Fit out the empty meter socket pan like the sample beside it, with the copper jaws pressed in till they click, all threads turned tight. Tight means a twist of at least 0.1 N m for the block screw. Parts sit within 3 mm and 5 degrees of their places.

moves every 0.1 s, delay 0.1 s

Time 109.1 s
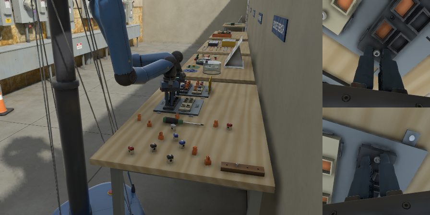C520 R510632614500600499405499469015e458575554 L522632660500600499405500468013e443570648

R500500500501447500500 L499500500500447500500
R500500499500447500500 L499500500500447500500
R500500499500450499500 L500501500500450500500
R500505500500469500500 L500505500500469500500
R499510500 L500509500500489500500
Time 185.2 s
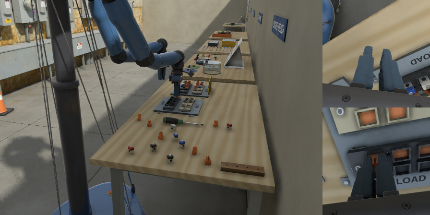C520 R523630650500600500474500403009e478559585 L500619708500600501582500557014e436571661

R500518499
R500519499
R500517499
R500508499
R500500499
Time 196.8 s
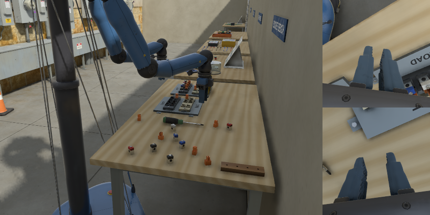C520 R555621594500600500548500587032e483567560 L500619708500600501582500557014e436571661

R516503451499506500500
R516504452499506500500
R515508453499507499500
R514512457500507499500
R510514469500505500500
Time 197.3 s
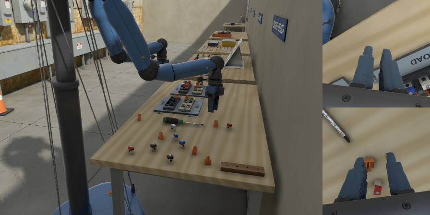C520 R563624567500600500559500580032e485568551 L500619708500600501582500557014e436571661

R506514482499503500500
R503509492
hold
R499500501
hold
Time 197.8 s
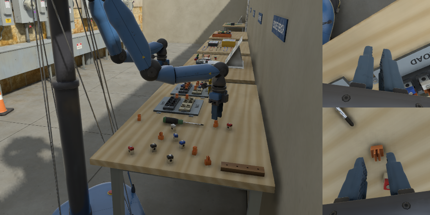C520 R566629560500600500562500578032e487567548 L500619708500600501582500557014e436571661

hold
hold
R501509501501503500500
R501518501501505500500
R500516501500504500500
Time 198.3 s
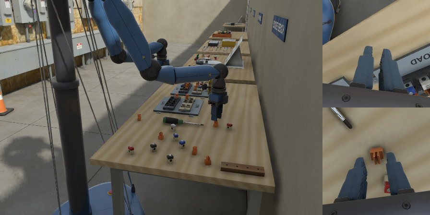C520 R566632561500600500565500576032e487567548 L500619708500600501582500557014e436571661

R500510500
R500505500
hold
hold
R500500500500500500468
R500500500
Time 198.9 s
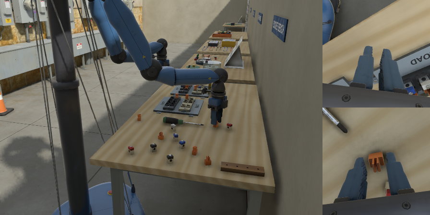C520 R566636561500600500566500575032e487567548 L500619708500600501582500557014e436571661

hold
hold
hold
hold
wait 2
R499487501
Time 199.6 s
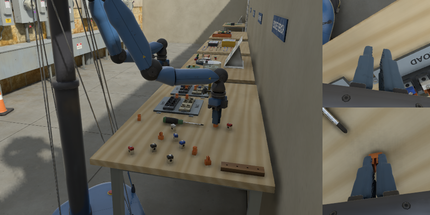C520 R566636561500600500566500575009e487567548 L500619708500600501582500557014e436571661

R498475504500499500500
R491473516500497500500
R482477529500495500500
R477483538500494500500
R475489543500493500500
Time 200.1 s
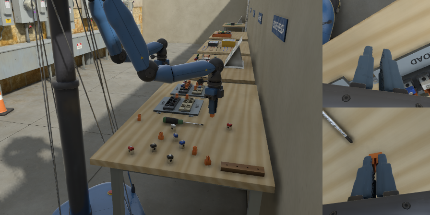C520 R561624570501600500562500578009e483568550 L500619708500600501582500557014e436571661

R474494545500492500500
R474497545501492501500
R474498545501492501500
R474498545500492500500
R474499545500493500500
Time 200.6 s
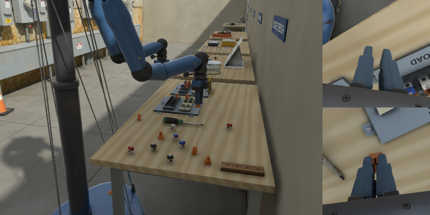C520 R548622592500600500551500586009e476570556 L500619708500600501582500557014e436571661

R473499546501492500500
R473500546501492500500
R474500545500492501500
R475500545500492501500
R474501545501493500500
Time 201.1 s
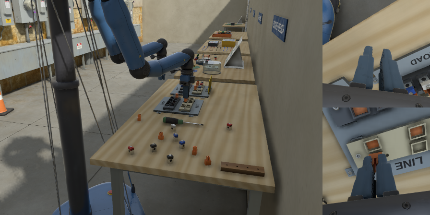C520 R533622617500600499538500593009e473569565 L500619708500600501582500557014e436571661

R475502543501493500500
R477504539500493500500
R484506528
R491508515501499500500
R497506506
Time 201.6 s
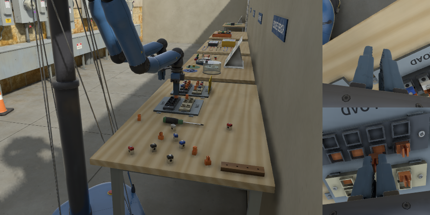C520 R520625640500600499526500596009e473566575 L500619708500600501582500557014e436571661

hold
hold
hold
R499503500
R500506500
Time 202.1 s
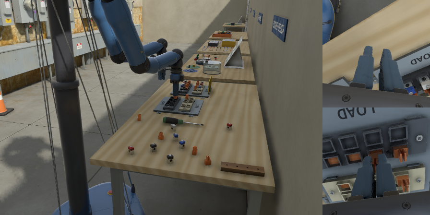C520 R520626641500600500526500596009e473566576 L500619708500600501582500557014e436571661

R500507500
R500507499
R500509499
R500512500
R499514500
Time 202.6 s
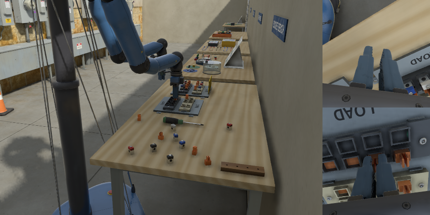C520 R520630641500600500526500596009e473566576 L500619708500600501582500557014e436571661

R499518499
R499518499
R499516499
R499507499
R499499499
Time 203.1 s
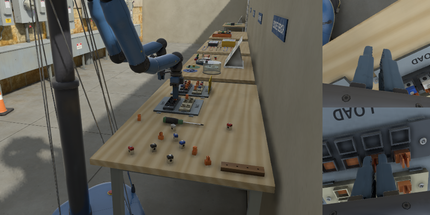C520 R520630641501600501526499596009e473565577 L499619708500600501582499557014e436571661

R499497499
R499496500
hold
hold
R499496500500500501511
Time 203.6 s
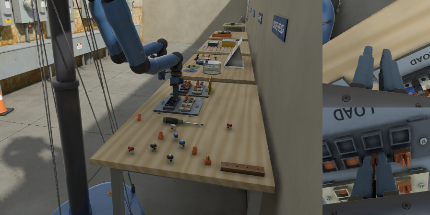C520 R520630641501600500526500597009e473566576 L500619708500600501582500557014e436571661

hold
hold
hold
hold
R500501499
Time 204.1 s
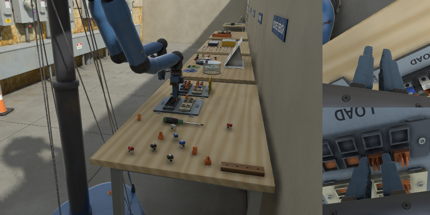C520 R520629641500600500526500597020e473566576 L500619708500600501582500557014e436571661

R501499500
R500490500
R499481497500499500518
R498482483500495500500
R497488467500491500500
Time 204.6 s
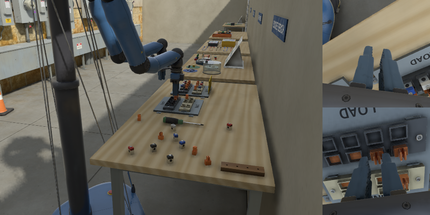C520 R520624639500600500524500597020e473566576 L500619708500600501582500557014e436571661

R497493455500488500500
R496496449499485500500
R496498447499484500500
R496499448499483500500
R496500448499483500500
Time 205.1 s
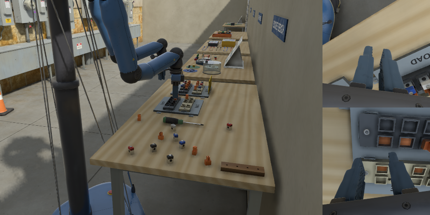C520 R518620617500600500502500600038e464573559 L500619708500600501582500557014e436571661

R496500448500484500500
R496500447500484500500
R496501447499484500500
R496502448499484500500
R497502448499483500500
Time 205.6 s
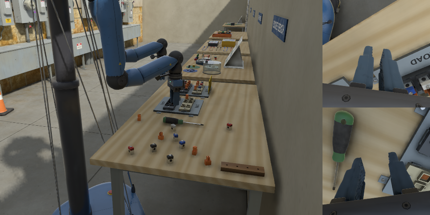C520 R516620585500600501468499595038e451576544 L500619708500600501582500557014e436571661

R497503448499483500500
R496506448499484499500
R496509449499484499500
R497512453499485500500
R498515466499488500500
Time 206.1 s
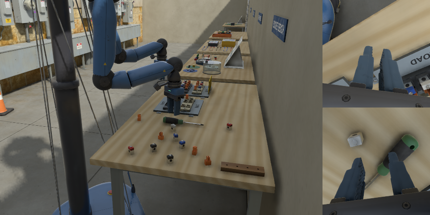C520 R513624557500600500440500580038e437575539 L500619708500600501582500557014e436571661

R499516480499492500500
R500510491499496500500
hold
hold
R500500500
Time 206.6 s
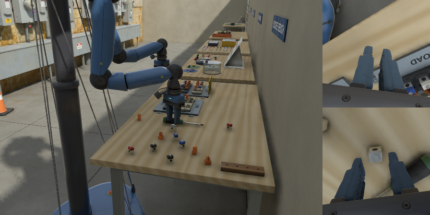C520 R513629549500600500432500573038e434575541 L500619708500600501582500557014e436571661

R500502499
R500511499500504500500
R500519499500507500500
R501518500
R501512500
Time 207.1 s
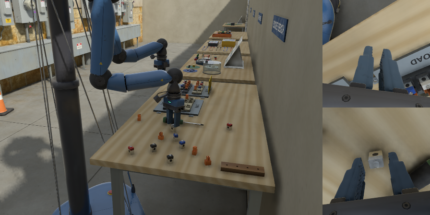C520 R513634549500600500437500577038e434575541 L500619708500600501582500557014e436571661

R500506500
hold
hold
R499500500500501500462
hold
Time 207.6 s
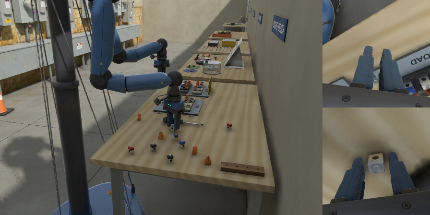C520 R513637549500600500437500578038e434575541 L500619708500600501582500557014e436571661

hold
hold
R500499500
hold
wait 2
R500487501
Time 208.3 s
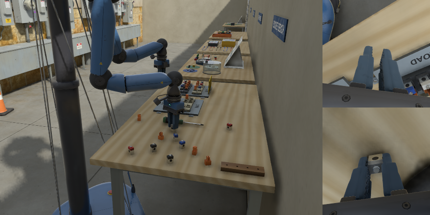C520 R513637549500600500437500578021e434575541 L500619708500600501582500557014e436571661

R500474505500501500500
R500472520500506500500
R499477536500511500500
R498484547501515500500
R498490552501518500500
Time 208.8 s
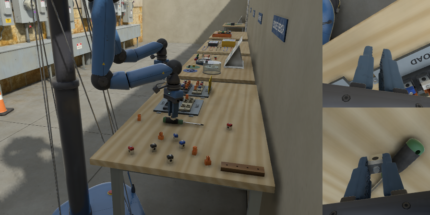C520 R513626557500600499445501583021e435575539 L500619708500600501582500557014e436571661

R498494554501518500500
R498497555501518501500
R498498555501519501500
R498499555501519500500
R498500556501518500500
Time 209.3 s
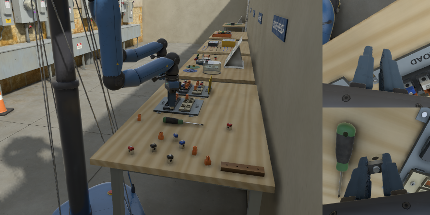C520 R512622589500600499479501598021e447576542 L500619708500600501582500557014e436571661

R498500556501518500500
R498501555500519500500
R498502555500519500500
R498503554501517500500
R498504549501515500500
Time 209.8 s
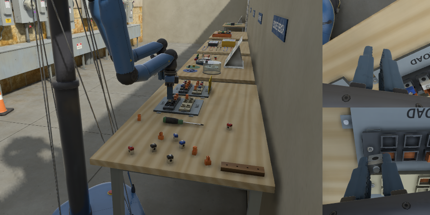C520 R511623617500600499511501599021e460574556 L500619708500600501582500557014e436571661

R499507535501510500500
R499509520501505500500
R500506508
hold
R500500499
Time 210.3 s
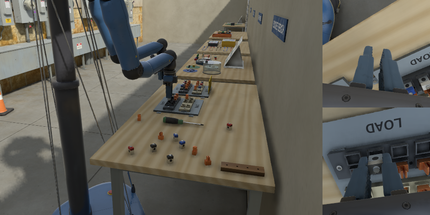C520 R510626633500600500526500596021e465571567 L500619708500600501582500557014e436571661

hold
R500501500
R500504500
R499507500
R499507500
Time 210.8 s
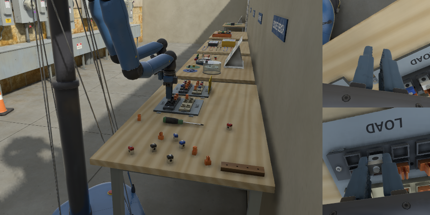C520 R510628633500600500526500596021e465571567 L500619708500600501582500557014e436571661

R499506500
R500506500
R500506500
hold
hold
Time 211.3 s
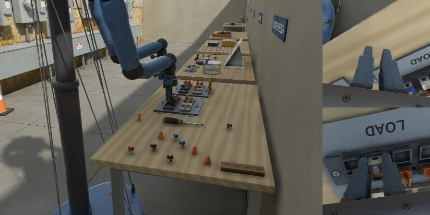C520 R510631633500600500526500597021e465571567 L500619708500600501582500557014e436571661

R500501500500500500510
R500501500500500500508
hold
hold
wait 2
R500498500
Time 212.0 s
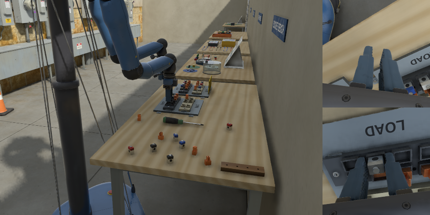C520 R510631633500600500526500597029e465571567 L500619708500600501582500557014e436571661

R500488499
R501478498
R509479489500497500500
R519485478500495500509
R528491468500492501500
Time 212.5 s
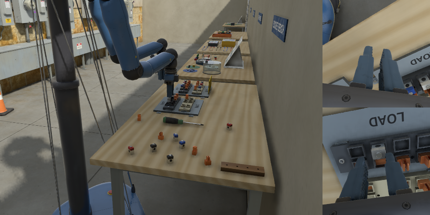C520 R513623630500600500523500597029e465571566 L500619708500600501582500557014e436571661

R533495461500489500500
R535498459500488500500
R536498459499488500500
R536498459499488500500
R536499459500488499500
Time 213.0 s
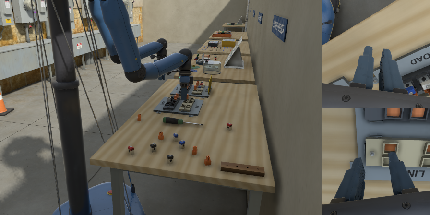C520 R531621608499600500503500600038e469572560 L500619708500600501582500557014e436571661

R536499459500489499500
R536500459499489500500
R536500459499488500500
R536500459500488499500
R535501459500488499500
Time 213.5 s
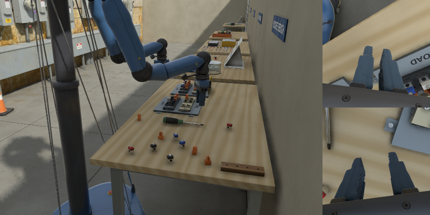C520 R551621586499600500481499598038e477570555 L500619708500600501582500557014e436571661

R535502459499488500500
R535503459499488500500
R536504460500488499500
R535507461500488499500
R532510463499489499500
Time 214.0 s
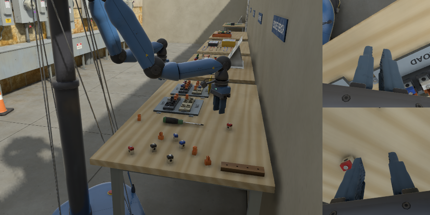C520 R571623563500600501459499591038e491565550 L500619708500600501582500557014e436571661

R524513472499492500500
R514514484500494500500
R506509493500497499500
hold
hold
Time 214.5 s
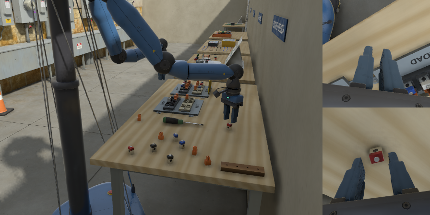C520 R580629552500600500448500586038e501559546 L500619708500600501582500557014e436571661

hold
R500510501500497500500
R501520501500495500500
R501518501500496500500
R500512501
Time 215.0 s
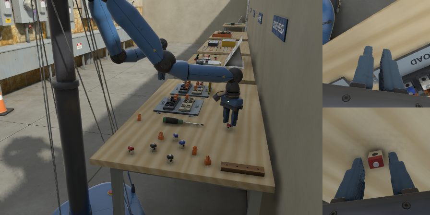C520 R580634552500600500444500583038e502558546 L500619708500600501582500557014e436571661

hold
hold
R499499499500500500462
hold
R500500500
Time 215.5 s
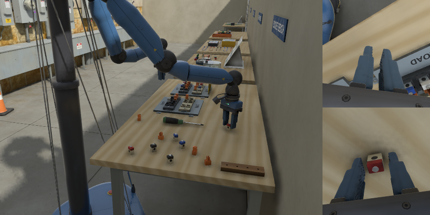C520 R580636552500600500444500583038e503557546 L500619708500600501582500557014e436571661

hold
hold
hold
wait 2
R500488500
R499476503500501500500
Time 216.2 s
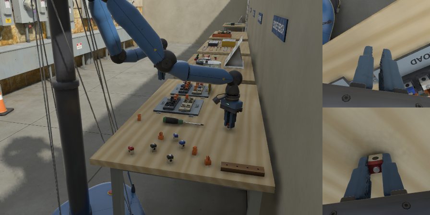C520 R580636552500600500444500583021e503557546 L500619708500600501582500557014e436571661

R492473516500505500500
R485476530500509500500
R481482541500512500500
R478489546500514500500
R478494547500515501500
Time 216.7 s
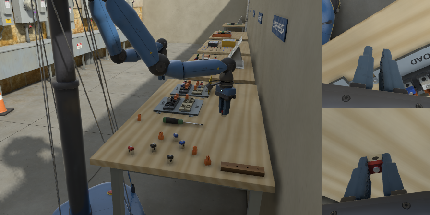C520 R574624567500600500457500590021e496562550 L500619708500600501582500557014e436571661

R478496546500515501500
R478498546501514500500
R478499547501514500500
R478499547500515500500
R478499547500515500500
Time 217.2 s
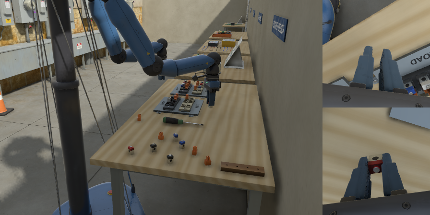C520 R562622593500600500484500599021e489565559 L500619708500600501582500557014e436571661

R478500547501515500500
R478501547501515500500
R478501547501514500500
R478501547500514500500
R479502545500514501500
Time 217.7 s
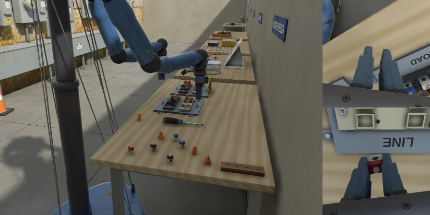C520 R551623616500600500509500600021e486563569 L500619708500600501582500557014e436571661

R481503541501512500500
R486507529501508500500
R493509515
R497506505
hold
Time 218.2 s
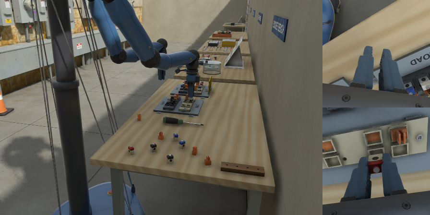C520 R542626635500600500526500596021e485559579 L500619708500600501582500557014e436571661

hold
hold
R500503500
R500507501
R500507500
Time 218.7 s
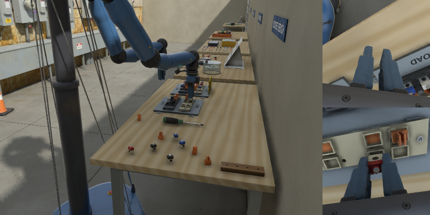C520 R542627635500600500526500596021e485559579 L500619708500600501582500557014e436571661

R500506500
R500506499
R500506500
hold
hold
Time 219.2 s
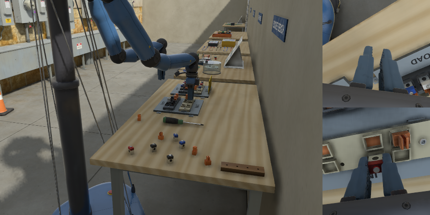C520 R542630635500600500526500597021e486559579 L499619708500600501582500557014e436571661

hold
R500501500
R500501500500500500510
R500501500500500500508
hold
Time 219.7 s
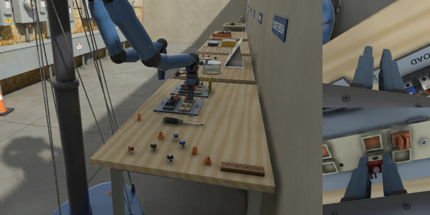C520 R542631635500600500526500597021e486559580 L500619708500600501582500557014e436571661

hold
hold
hold
R500497500
R500487499
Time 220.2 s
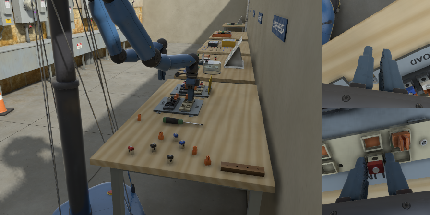C520 R542631635500600500526500597029e486559580 L500619708500600501582500557014e436571661

R499478497
R497480486500501500500
R495486472500503500509
R493492458500504500500
R492495449500505500500
